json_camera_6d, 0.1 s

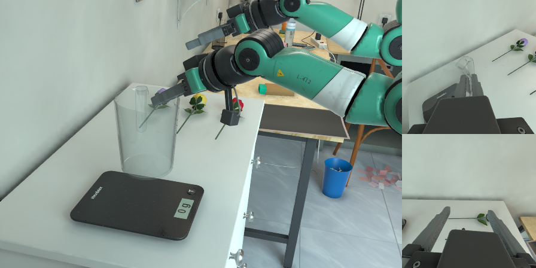R -8 -226 1015, -86 25 44, 31 -41 85, 80. L -77 -68 816, -69 24 69, 64 -26 73, 10. Camera 500, 5 -89 -45
{"right": {"position": [-0.008, -0.226, 1.015], "rotation": [-0.396, -0.875, -0.279, 0.314, -0.414, 0.854], "gripper": 0.080}, "left": {"position": [-0.077, -0.068, 0.816], "rotation": [-0.348, -0.937, -0.026, 0.638, -0.257, 0.726], "gripper": 0.010}}

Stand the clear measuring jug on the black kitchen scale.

{"right": {"position": [-0.008, -0.226, 1.014], "rotation": [-0.396, -0.875, -0.279, 0.315, -0.414, 0.854], "gripper": 0.080}, "left": {"position": [-0.103, -0.035, 0.787], "rotation": [-0.388, -0.919, -0.066, 0.554, -0.290, 0.780], "gripper": 0.000}}
